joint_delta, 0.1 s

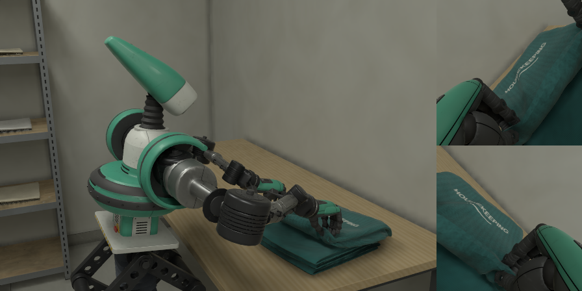R joints 105 90 -115 131 -150 33 -122, 489 -263 115, 34 7 -94, 90 25 35, 1, tips 21 35 124, 21 53 127, 4 49 126, -12 47 122, -27 49 110. L joints 78 18 -90 118 13 -96 82, 456 -66 112, 35 6 -93, -93 17 -34, 2, tips 11 -33 124, 21 -50 125, 2 -51 127, -12 -48 122, -27 -49 110. Torso joints 233. Base. Camera -305 -1240 707, 40 88 -26, 91 -42 -2

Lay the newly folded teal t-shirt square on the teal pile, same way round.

R490513495511478495510499t500536482i497473486m501487492r500500500l500500500 L491498495507494493508498t510460480i497524487m504515491r500501500 B500500500
